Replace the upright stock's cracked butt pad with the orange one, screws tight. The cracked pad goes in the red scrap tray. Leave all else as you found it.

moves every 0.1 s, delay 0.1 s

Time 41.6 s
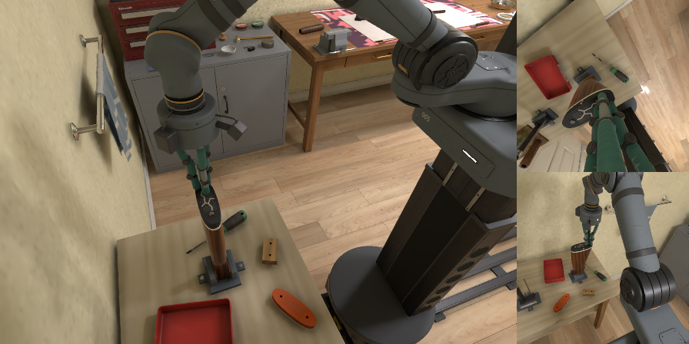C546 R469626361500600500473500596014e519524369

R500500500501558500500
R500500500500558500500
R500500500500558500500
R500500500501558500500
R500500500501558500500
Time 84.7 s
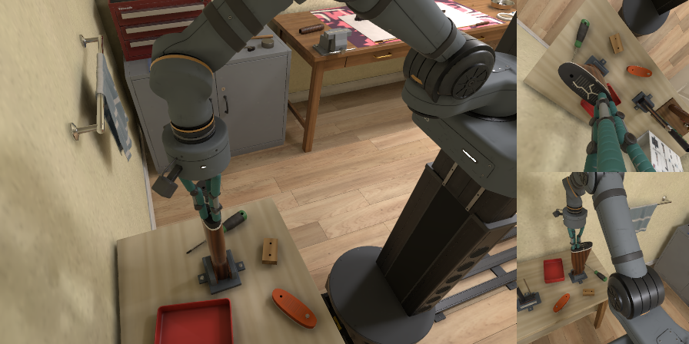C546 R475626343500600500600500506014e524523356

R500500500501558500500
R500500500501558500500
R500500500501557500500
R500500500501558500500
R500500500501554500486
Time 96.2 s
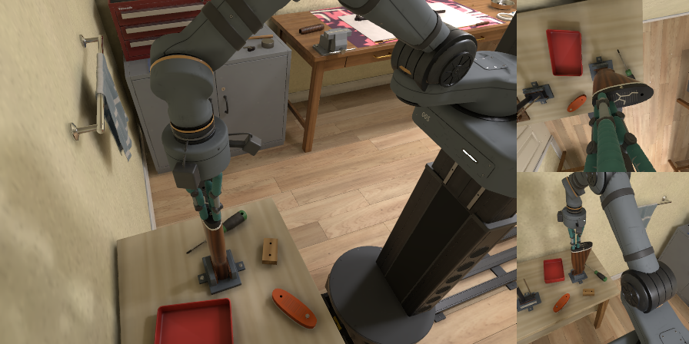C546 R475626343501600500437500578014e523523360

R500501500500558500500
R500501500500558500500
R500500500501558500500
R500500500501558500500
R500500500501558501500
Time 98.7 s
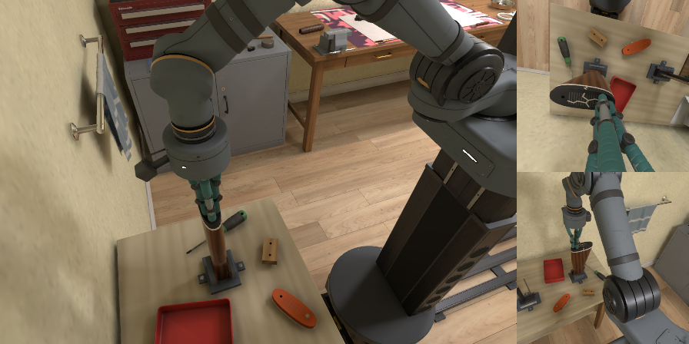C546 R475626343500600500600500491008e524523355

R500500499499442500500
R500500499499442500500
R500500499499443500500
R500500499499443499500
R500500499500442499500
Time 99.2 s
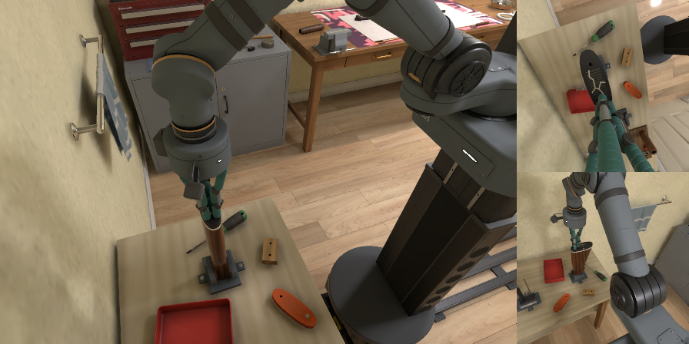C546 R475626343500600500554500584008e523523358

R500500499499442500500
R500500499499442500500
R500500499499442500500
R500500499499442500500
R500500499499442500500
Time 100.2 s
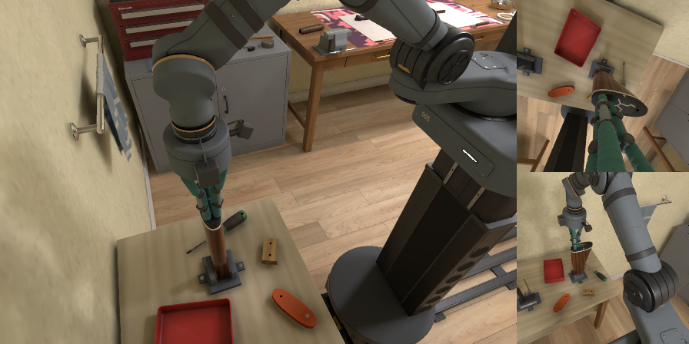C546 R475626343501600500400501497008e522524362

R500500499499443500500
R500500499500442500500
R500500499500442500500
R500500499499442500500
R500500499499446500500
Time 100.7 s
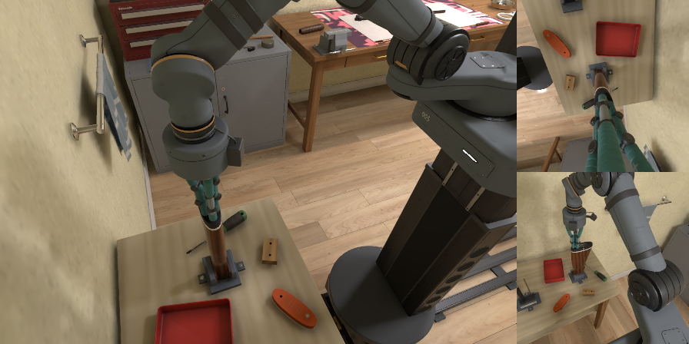C546 R475626343500600500456501410008e522524363

R500500499499466500500
R500500499500488500500
R500500499500498500500
hold
hold
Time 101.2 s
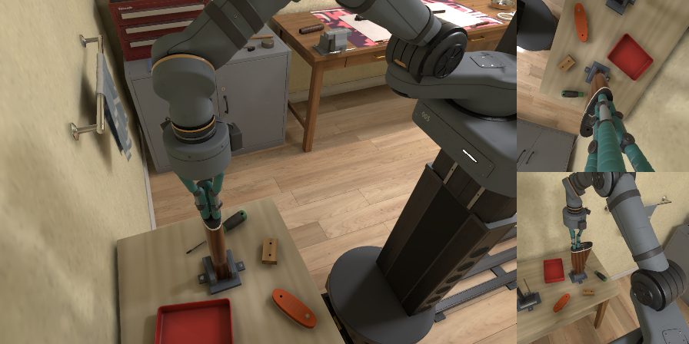C546 R475626343500600500496500400008e522525364

R500500499500525500510
R500500499500549500506
R500500499500558500500
R500500499500559500500
R500500499501560500500
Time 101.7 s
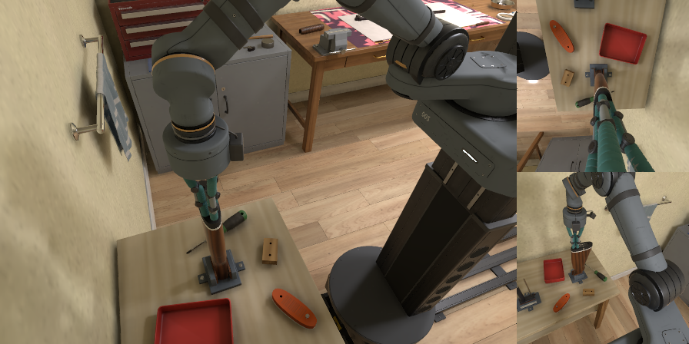C546 R475626343500600500435500424008e522524363

R500500499501560500500
R500500500501559500500
R500500501500558500500
R500500502500558500500e500500501
R500500501501558500500
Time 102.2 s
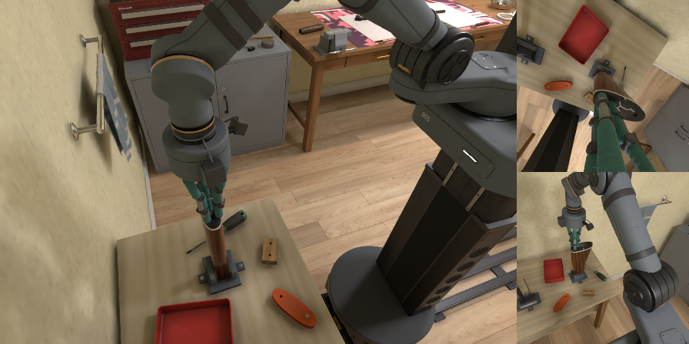C546 R475626342500600500403500524014e522523361

R499500500501558500500
R499500499500558501500
R500500500500558501500
R501499501501558500500
R500500500501558500500
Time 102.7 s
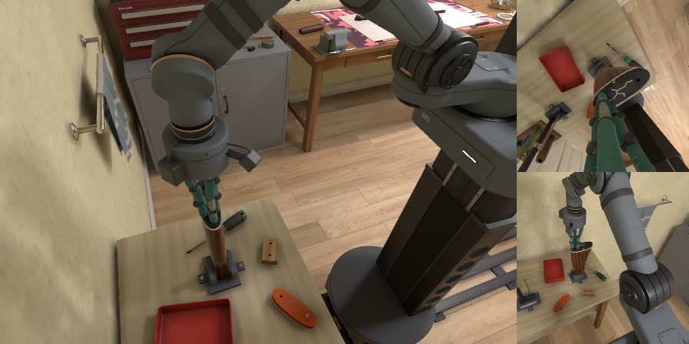C546 R475626343500600500476500597014e523523360

R500500499501558500500
R500500500500558500500
R500500500500558500500
R500500500501558500500
R500500500501558500500
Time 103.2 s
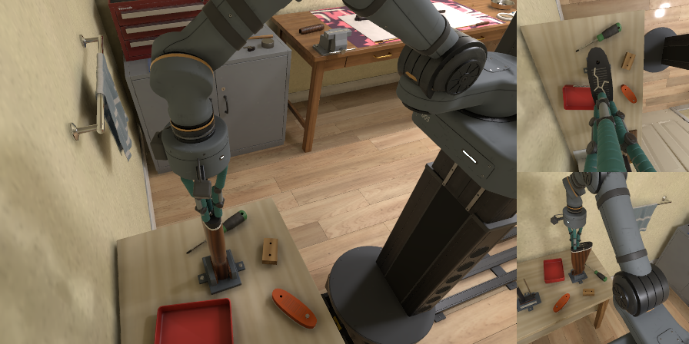C546 R475626343501600499575500566014e523523357

R500500500501558500500
R500500500501558500500
R500500500501558501500
R500500500501558501500
R501500499501558500500
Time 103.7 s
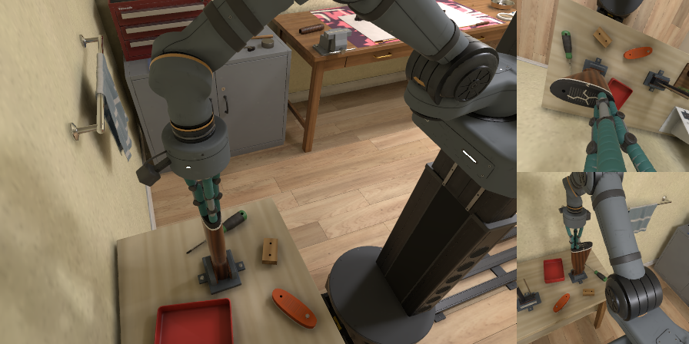C546 R475626343500600500593500463014e525523355

R500500500501558500500
R499500500501558500500
R500500500501553500486
R500501500500532500500
R500501500500506500500
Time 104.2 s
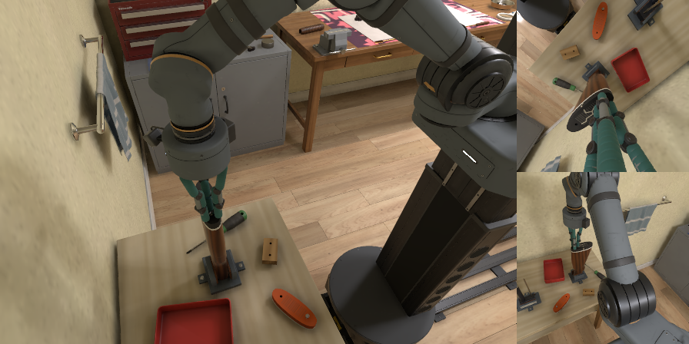C546 R475626343500600500518500402011e526524353

R500501499500476500500
R500500499500454500500
R500500499500444500500
R500500499499442500500
R500500499499442500500
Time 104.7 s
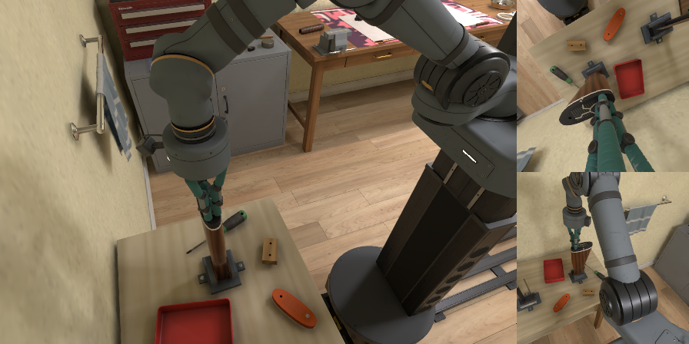C546 R475626343500600501574500432008e525523354

R500500499499442500500
R500500499499442500500
R500500499499442500500
R500500499499442499500
R500500499499442499500
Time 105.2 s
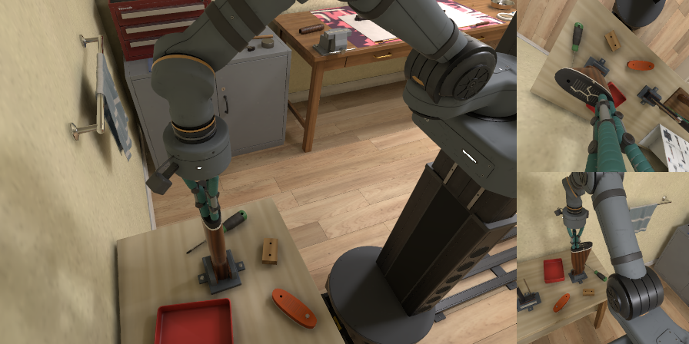C546 R475626343500600500594500534008e524523357

R500500499499443500500
R500500499499443500500
R500500499499442500500
R500500499499442499500
R500500499499442499500
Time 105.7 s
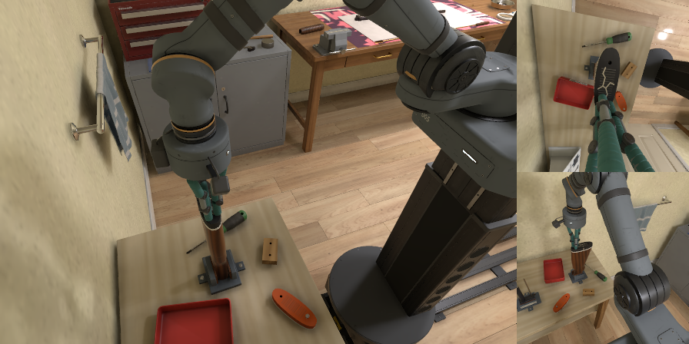C546 R475626343500600500514500599008e523523359

R500500499499442500500
R500500499499442500500
R500500499500442500500
R500500499500442500500
R500500499499442499500
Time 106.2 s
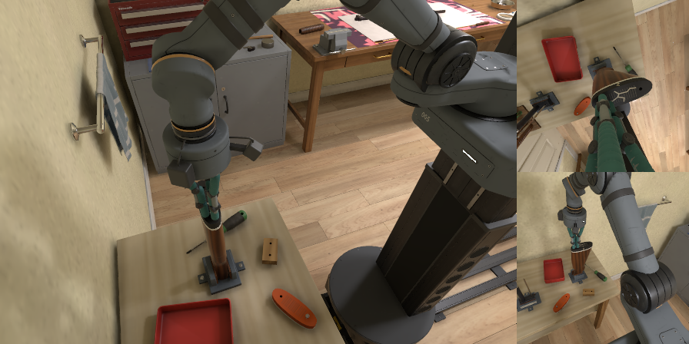C546 R475626343500600500418500558008e523523361

R500500499499443499500
R500500499499443500500
R500500499499442500500
R500500499500442500500
R500500499500442500500
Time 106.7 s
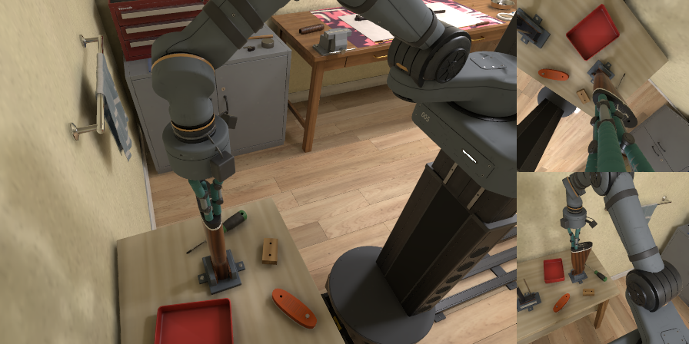C546 R475626343500600500411500455008e522524363

R500500499499442500500
R500500499499442500500
R500500499499446500500
R500500499500466500500
R500500499500488500500
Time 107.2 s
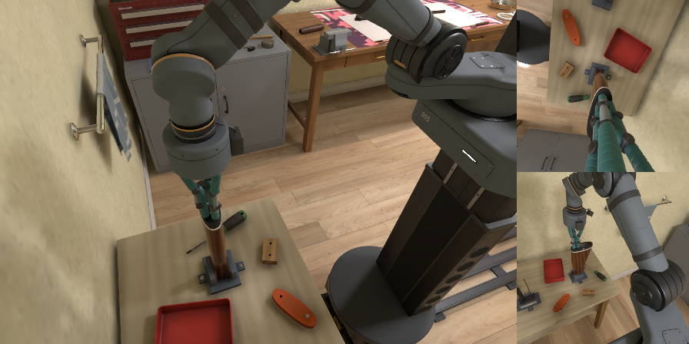C546 R475625343500600500492500400008e522525364

hold
hold
R500500499500525500510
R500500499500549500506
R500500500500558500500
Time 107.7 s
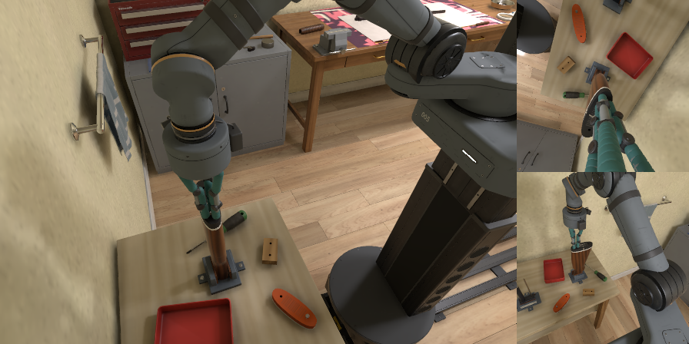C546 R475625343500600500472500404013e522525363

R500500501501558500500
R500500501501558500500
R500500501501558500500
R500500500500558500500
R500500500500558500500
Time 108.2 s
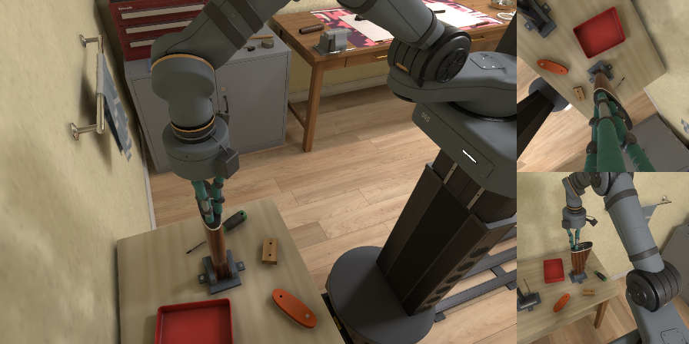C546 R475626343500600500402500480014e522524362

R500500500501558500500
R500500500501558500500
R500500500501558501500
R500500500501558501500
R500500500500558500500
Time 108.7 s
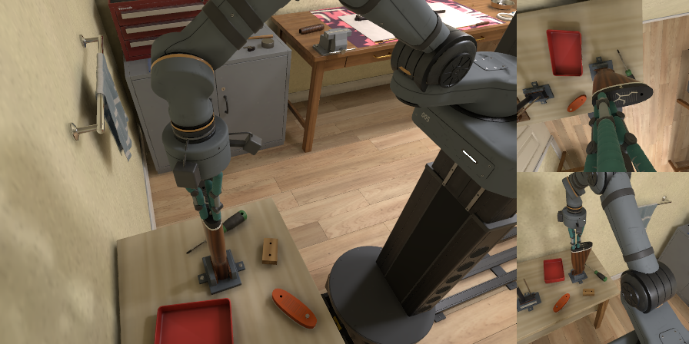C546 R475625343500600500437500578014e523523360

R500500500500558500500
R500500500501558500500
R500500500501558500500
R500500500501558500500
R500500500501558500500e500500499
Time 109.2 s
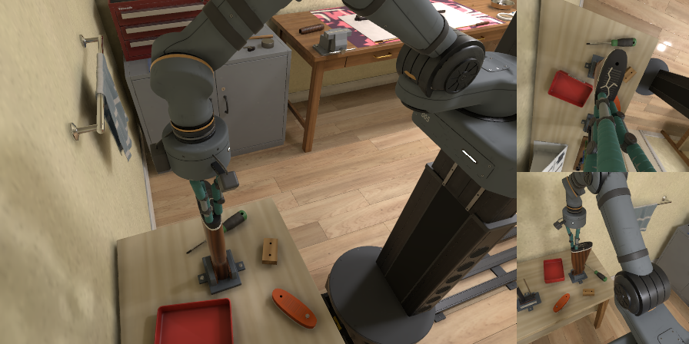C546 R475625343500600500540500592014e523523358

R500500500501558501500
R500500500500558501500
R500500500500558500500
R500500499501558500500
R500500500501558500500
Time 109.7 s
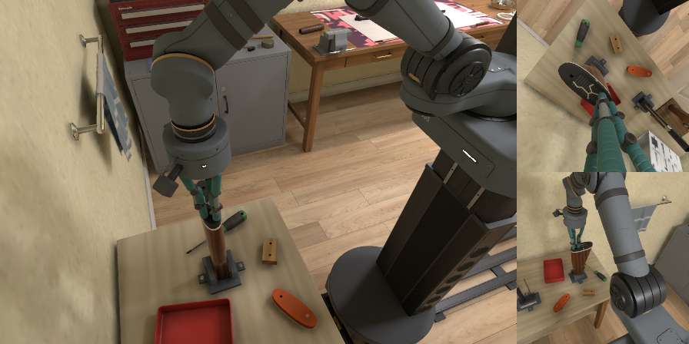C546 R475625343500600500600500507014e524523356

R500500500501558500500
R500500500501558500500
R500500500501558500500
R500500500501558501500
R500500500501554501486
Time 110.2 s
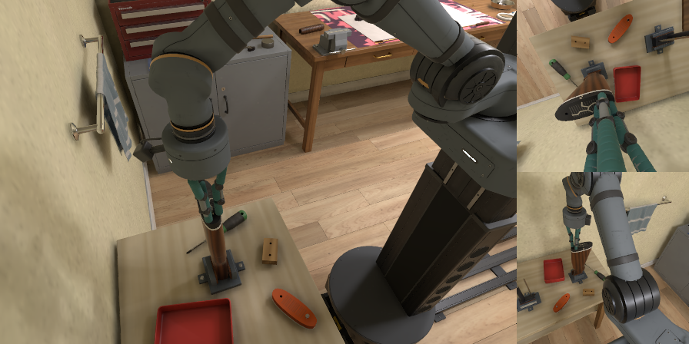C546 R475625343501600500552500414014e525524354

R500500500501533500500
R500501500500506500500
R500501499500476500500
R500501499500453500500
R500501499499443500500
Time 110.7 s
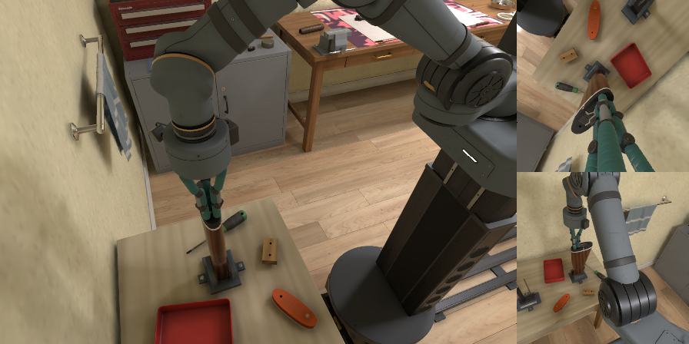C546 R475626343500600500538500408008e525523354

R500501499499442499500
R500501499499443499500
R500501499499443500500
R500501499499442500500
R500501499499442500500
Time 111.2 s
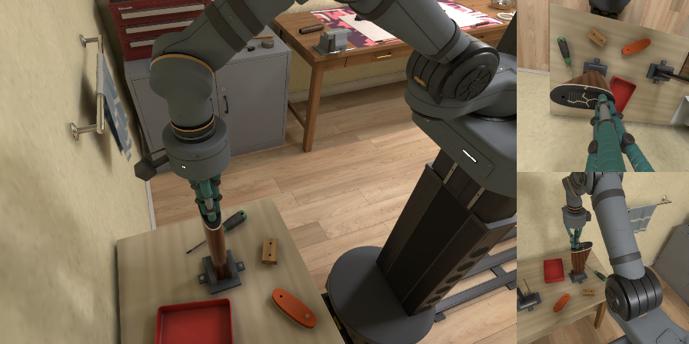C546 R475626343500600500600500491008e524523356

R500501499499442500500
R500501499499442500500
R500501499499442499500
R500500499500442499500
R500501499499442500500
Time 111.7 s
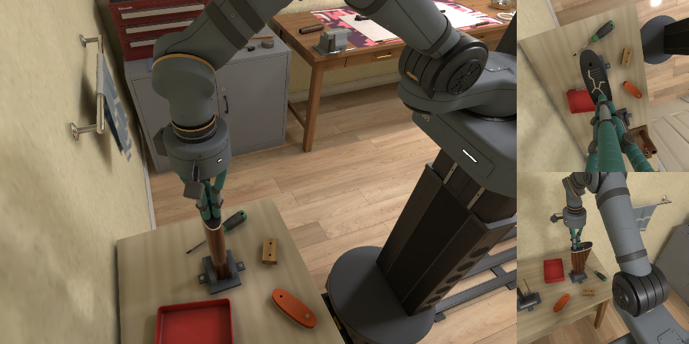C546 R475626343500600500554500584008e523523358

R500501499499442500500
R500500499499442500500
R500500499500443499500
R500500499500443499500
R500500499499442500500
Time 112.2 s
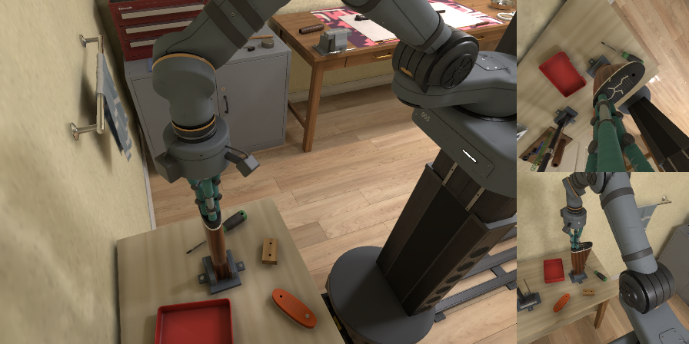C546 R475625343500600501451500587008e523523360

R500501499499442500500
R500501499499442500500
R500500499500442499500
R500500499500442499500
R500500499499442500500
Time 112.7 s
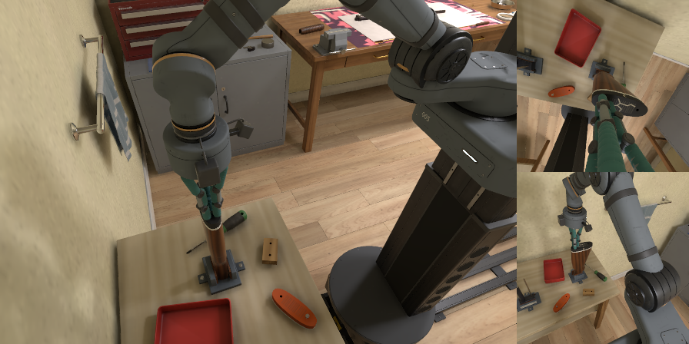C546 R475625343500600500400500497008e522524362

R500500499499442500500
R500499499499442500500
R500499499500442500500
R500499499500442500500
R500499499499447500500
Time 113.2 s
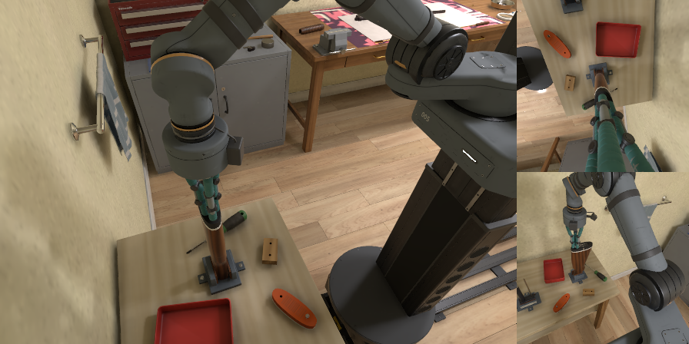C546 R475625343500600500457501410008e522525364

R500498499499467500500
R500498499500488500500
hold
hold
R501500500500500500500
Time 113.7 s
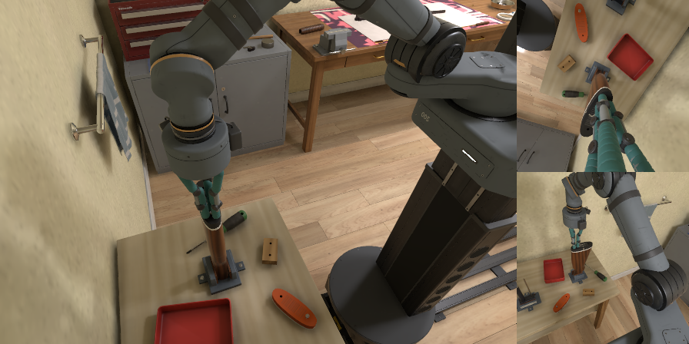C546 R475625343500600501496501400008e522525364

hold
hold
hold
R500500500500500500500
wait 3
R500500500500504500510
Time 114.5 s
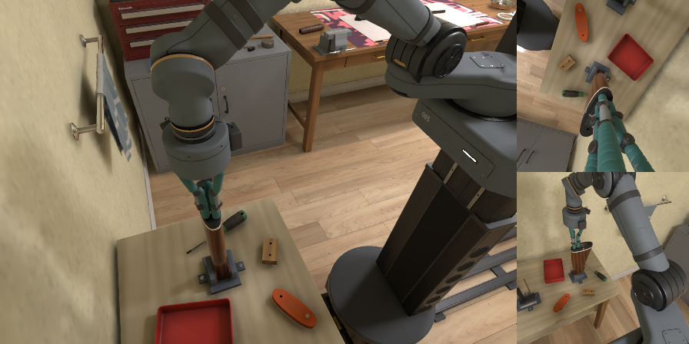C546 R475625343500600501497501400008e522525364

R500499500500525500506
R500499499500547500500
R500499500500556501500
R500500500501557501500
R500500501501558500500
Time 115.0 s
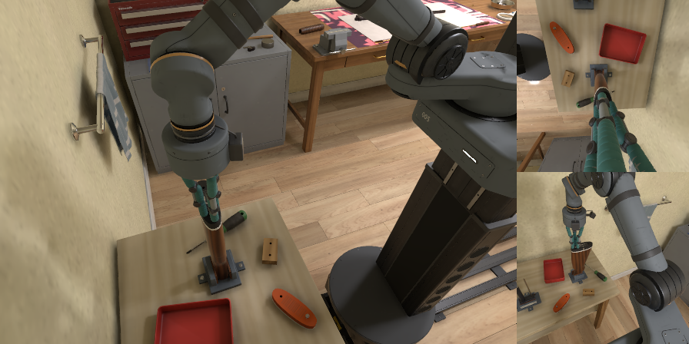C546 R475625343500600500434500425014e523524363

R500500499500558500500
R499501500500558500500
R500500500501558500500
R500500500501558500500
R500500500500558500500
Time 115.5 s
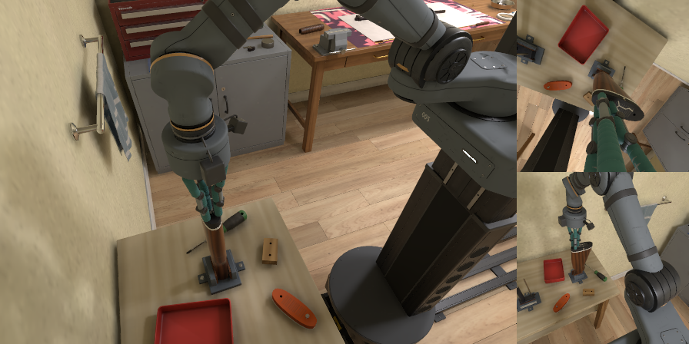C546 R475625343500600500403500523014e522523361

R500501500500558500500
R500501500501558501500
R500500500501558500500
R501500499501558500500
R500500500501558500500
